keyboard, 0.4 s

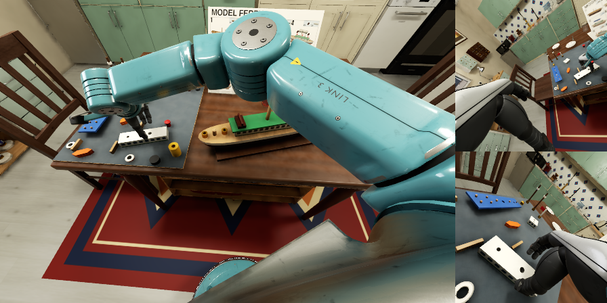R -265 379 366, 0 100 0, -21 0 98, 55, tips 15 11 124, 24 81 126, 6 81 126. L -463 38 14, 0 100 0, 43 0 -90, 96, tips 15 12 123, 21 -106 124, 4 -106 125. Base. Head -26 54. Camera 438, 0 81 58, 100 0 0

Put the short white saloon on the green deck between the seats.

-
